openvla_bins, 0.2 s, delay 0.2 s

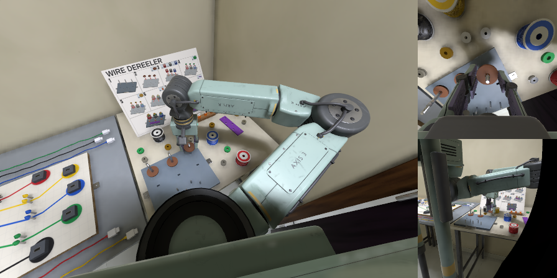R -80 23 578, 0 59 81, 100 -1 1, 42. Base. Head -10 54. Camera 1338, 0 -59 -81

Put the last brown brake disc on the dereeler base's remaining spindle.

128 136 139 128 128 128 80 128 128 128 128 128
